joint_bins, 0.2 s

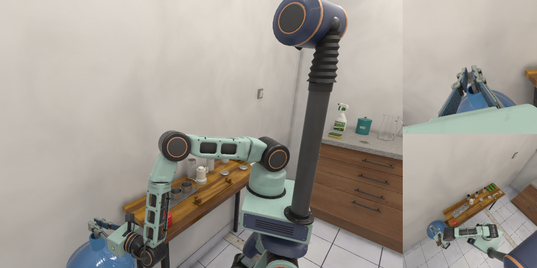R joints -35 74 13 97 -133 92 165, 621 276 105, 99 -17 -1, -17 -99 0, 14. Torso joints 395. Base. Camera 23 800 684, 31 -90 -30, -94 -33 1

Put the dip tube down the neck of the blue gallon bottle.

127 135 127 123 127 129 130 0 128 128 128 128
